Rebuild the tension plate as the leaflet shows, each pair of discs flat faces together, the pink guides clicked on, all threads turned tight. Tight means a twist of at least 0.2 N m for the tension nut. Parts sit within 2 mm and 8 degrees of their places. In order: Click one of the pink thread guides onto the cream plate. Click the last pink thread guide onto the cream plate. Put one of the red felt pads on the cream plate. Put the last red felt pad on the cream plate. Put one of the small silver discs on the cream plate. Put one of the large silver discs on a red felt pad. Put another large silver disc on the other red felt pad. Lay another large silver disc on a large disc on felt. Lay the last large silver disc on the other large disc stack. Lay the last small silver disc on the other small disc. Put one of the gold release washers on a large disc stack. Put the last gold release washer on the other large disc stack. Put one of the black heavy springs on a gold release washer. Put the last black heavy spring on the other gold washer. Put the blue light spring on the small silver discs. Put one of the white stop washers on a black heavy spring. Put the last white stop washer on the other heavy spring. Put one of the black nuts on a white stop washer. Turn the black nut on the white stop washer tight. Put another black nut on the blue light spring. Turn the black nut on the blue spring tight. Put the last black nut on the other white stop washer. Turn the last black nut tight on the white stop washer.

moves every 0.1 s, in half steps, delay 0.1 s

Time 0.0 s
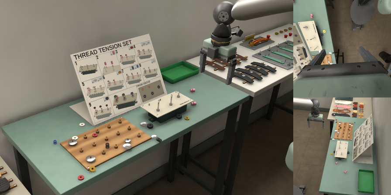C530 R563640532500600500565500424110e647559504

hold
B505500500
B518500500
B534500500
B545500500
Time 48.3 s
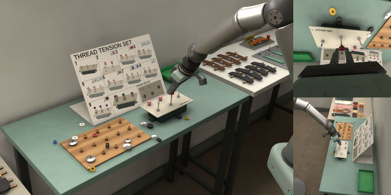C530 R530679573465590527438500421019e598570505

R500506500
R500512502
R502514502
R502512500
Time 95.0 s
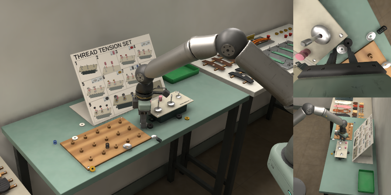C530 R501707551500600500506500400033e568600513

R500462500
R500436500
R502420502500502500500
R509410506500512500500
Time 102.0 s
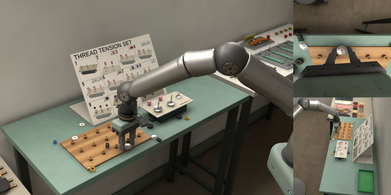C530 R486705512500600500430500428038e561602487

hold
hold
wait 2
R500480500
R503462504
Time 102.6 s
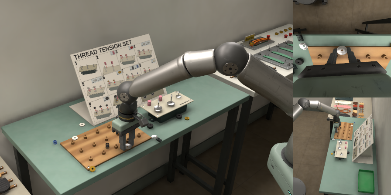C530 R486705512500600500430500428032e561602487

R516458519
R530464539500498500500
R544464561500496500500
R553464573500496500500e531462525
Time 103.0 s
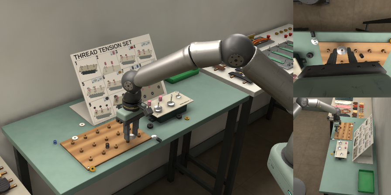C530 R492695520499600500431500427032e567594491

R558462579500496498500
R557462577500496498500
R558464579
R558464579502496500500
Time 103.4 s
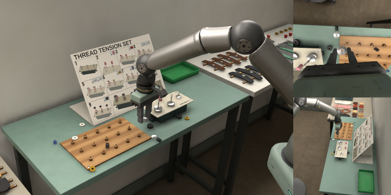C530 R505687537500600500433500425032e575586497

R558462579
R558462579500496500500
R558462579500496500500
R557464577500496498500
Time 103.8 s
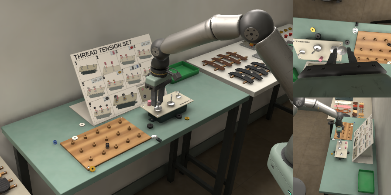C530 R518678555500600500436500423032e583581504

R557464575500496498500
R555468573500496500500
R541484557
R528506537
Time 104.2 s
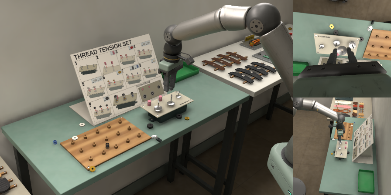C530 R529672570499600500438500422032e588578511

R512528518
R505540505
R500534500
R500520500
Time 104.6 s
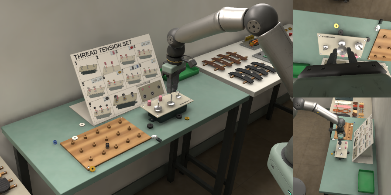C530 R531679572500600500438500422032e587580513

hold
R500502500500498500500
hold
hold
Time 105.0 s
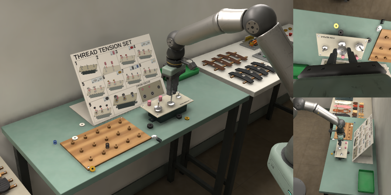C530 R531680572500600500438500421032e586581513

hold
R498506500
R498512500
R500516502
R500512500
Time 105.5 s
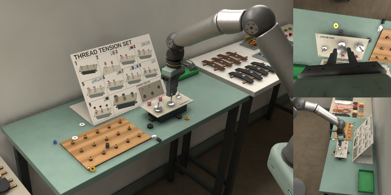C530 R531682572500600500439500421032e585581514

R500508500
hold
R500500500
hold
R500502500
R500514500
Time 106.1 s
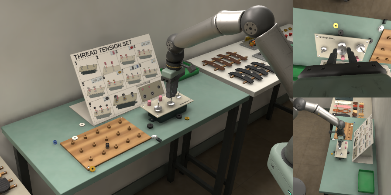C530 R531683572500600500438500421032e585582514

R500526500
R500532500
R500532500
R500524500
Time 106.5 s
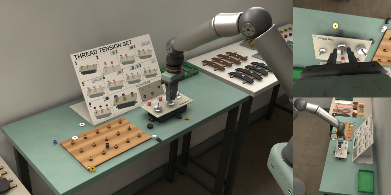C530 R531688572500600500438500421032e584583515

R500514500500500500510
R500506500500500500506
hold
hold
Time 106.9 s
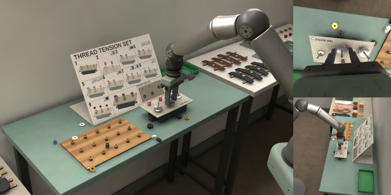C530 R531692572500600500438500421038e582585516

hold
hold
R500480500
R500460500
R499442496
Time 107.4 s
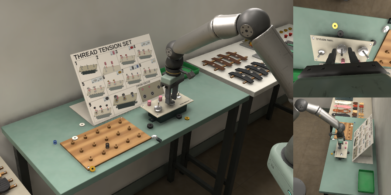C530 R531687572500600500438500421038e584583515

R494438489502498502500
R486462470505492507500
R476494452506484511500
R469516433509480515500
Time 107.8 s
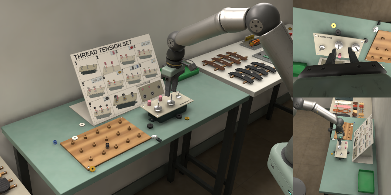C530 R528679566495600503444500417038e588578509

R463528424511478516496
R461530416512476518500
R462532418510476519500
R462530418508476521500
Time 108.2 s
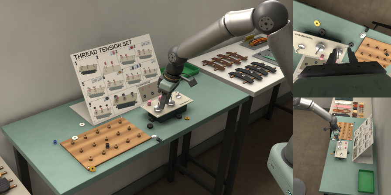C530 R520686548481598509459501409034e591574502

R460530420506476521500
R466528427505478517500
R472528440505482515497
R483534463502488510500
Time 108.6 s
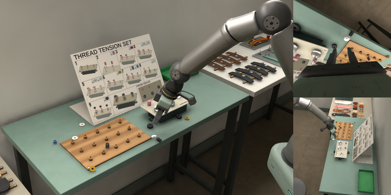C530 R512692532466593509475500403031e591574500

R493538485
R497530496
R500516498
R500506500
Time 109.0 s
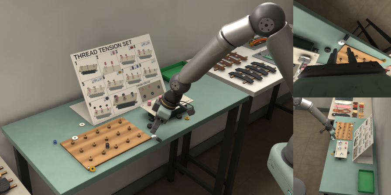C530 R511698530464593509477500403031e588576502

hold
hold
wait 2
R500512502
R500526502
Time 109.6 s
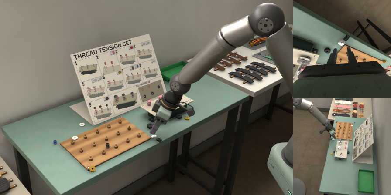C530 R511699530464593509477500403031e587577502

R502532500
R502526498
R500520500
R500514500
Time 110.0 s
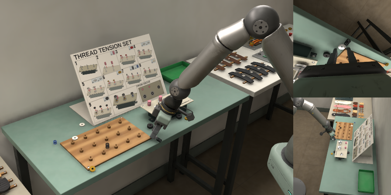C530 R511705530464593509477500403031e584580505

hold
hold
hold
R500504500500500500487
hold
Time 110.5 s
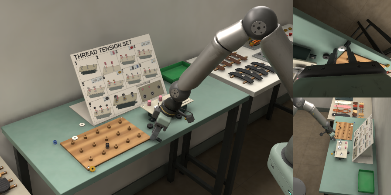C530 R511706530464593509477500403031e584580505

hold
R499504504
R499504504502500500500
hold
hold
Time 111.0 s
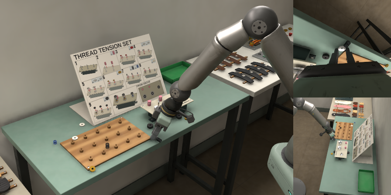C530 R511706530463593508477500403023e584580505

R499486504
R499464506
R503438507500502498500
R510426520499506496500
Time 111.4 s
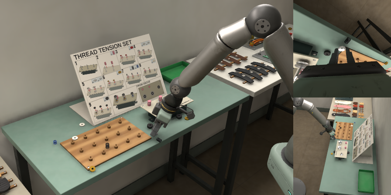C530 R511698531464593509476500403023e588576502

R520434543498512492500
R530450563496518491500
R537462576497520493500
R540466582499522496500
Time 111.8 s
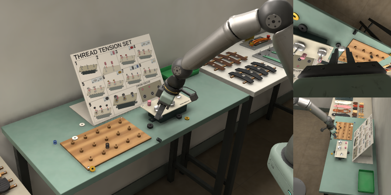C530 R518686544471595511465500406023e594572502

R540468584500524500500
R538470582502522502500
R538470582503522504500
R538470582503522504500
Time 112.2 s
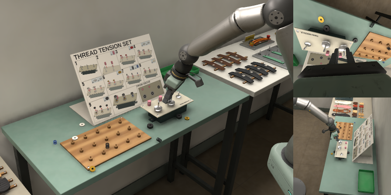C530 R525680560472595516451500413023e597571504

R540470582503522504500
R540470582503522504500
R540474580503522504500
R537486576503522504500
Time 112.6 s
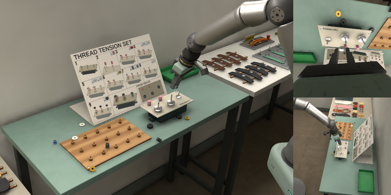C530 R534673578472594522437500422023e601570508

R528512562502518502500
R521538545502512502500
R510548522
R505544507
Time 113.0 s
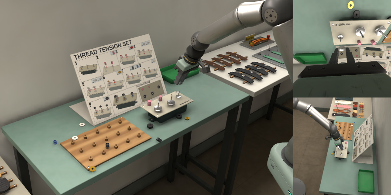C530 R540678590474593527428500430023e600572513

R500532500
R498518498
R500506500
hold
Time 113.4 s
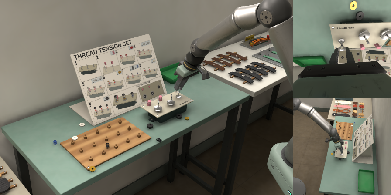C530 R540684591474593527428500430023e597574516

R500500500
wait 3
R500506500
R500512500
R500516500
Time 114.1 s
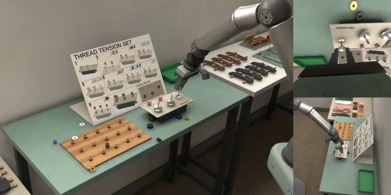C530 R540684591474593527428500430023e597575517

R500514498
hold
hold
hold
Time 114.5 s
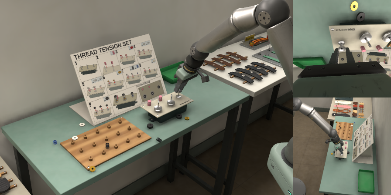C530 R540687591473593527428500430023e597575517

R500514500
R500526500
R500524500
R500514500500500500510
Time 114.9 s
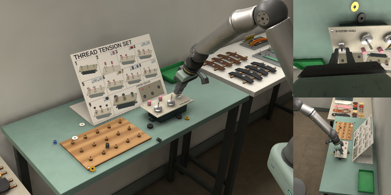C530 R540690591474593527428500430023e595577519

R500506500500500500506
R500502500
hold
hold
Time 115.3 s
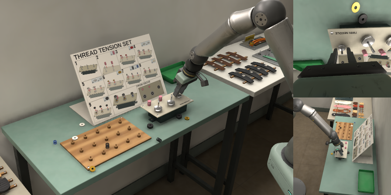C530 R540691591474593527428500430029e595577520

hold
R500482500
R501468496
R505472485497500494500
R510486469490498490500
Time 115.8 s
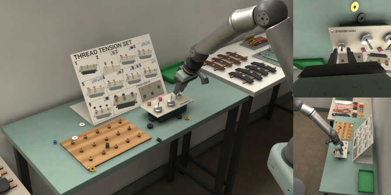C530 R540687590474593526428500430029e596575516

R516498446482494483500e495494474
R527506428479492477500e490496471
R527510417477492474500
R528512421477492474500
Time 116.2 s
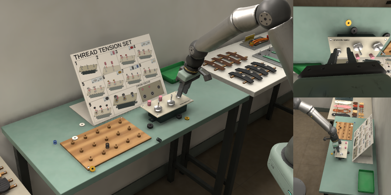C530 R544687577487598513432500427029e595574511

R521522441482494481500
R513534459487496486500
R506542480
R501542494498498498500
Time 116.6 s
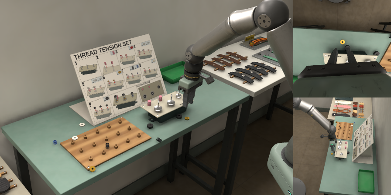C530 R548691566499600501435500424029e592575510

R500530500
R500518500
R500508500
hold
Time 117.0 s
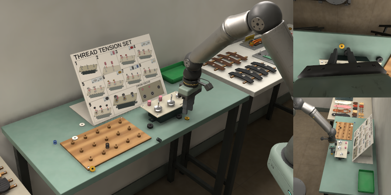C530 R549699565500600500435500424029e589578512

hold
hold
hold
R500514502
R502528502
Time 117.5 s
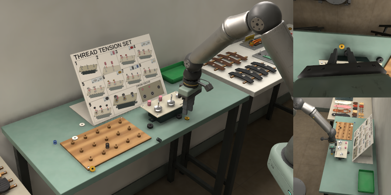C530 R549700565500600500435500424029e589579513

R502534502
R500530500
R500522500
R500514500
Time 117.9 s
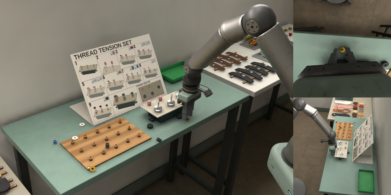C530 R549706565500600500435500424029e586582515

R500506500
hold
R500500500500500500486
hold
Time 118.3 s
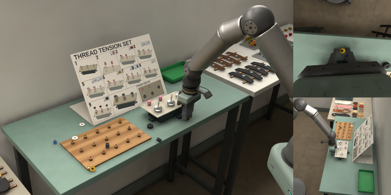C530 R549707565500600500435500424025e586582515

hold
hold
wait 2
R500482500
R500460500
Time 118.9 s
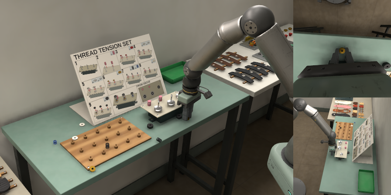C530 R549706565500600500435500424019e586581515

R496434501
R491418504
R474414511500498500500
R455422519
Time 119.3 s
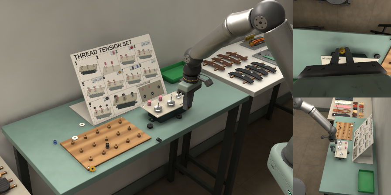C530 R546689566499600500436500423019e592576510

R440438526500496498500
R434454527500496500500
R445476523500496500500
R466494515
